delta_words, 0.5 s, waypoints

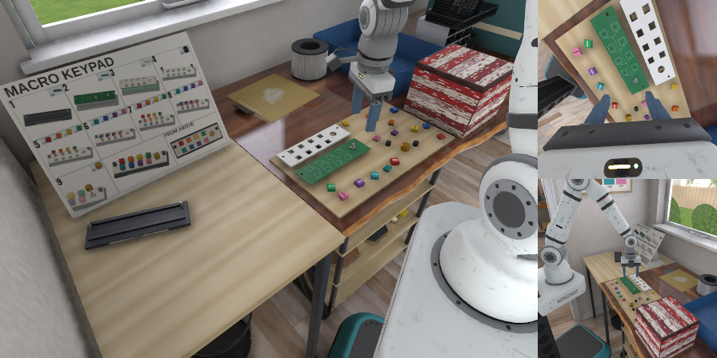R 201 448 655, 0 100 0, -25 0 97, 64. Base. Camera 577, -3 70 72, 100 4 0

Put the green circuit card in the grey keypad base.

R left 62 down 70 near 19 ccw 23 B500500500
